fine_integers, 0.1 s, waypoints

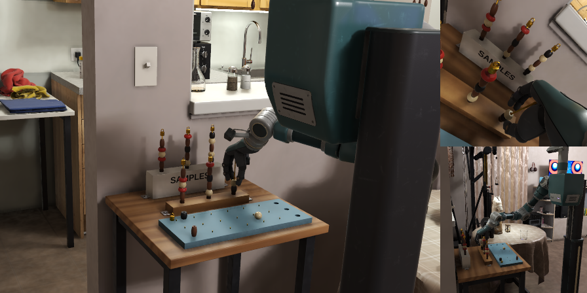R 607 -155 75, 5 0 -100, 100 2 5, 27, tips 15 26 124, 24 68 125, 7 68 125, -10 41 64, -22 40 58. Base. Camera -636 640 574, 83 -49 -26, -50 -86 5
60743,-15499,7483,21766,22117,568,2726,1517,2577,12429,2395,6808,12516,660,6798,12527,-973,4123,6405,-2165,3990,5812,0,0,0

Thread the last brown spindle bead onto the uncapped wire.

60732,-15498,9247,21769,22122,565,2751,1541,2650,12431,2392,6817,12514,657,6805,12524,-973,4124,6487,-2160,3990,5863,-18,-81,-4
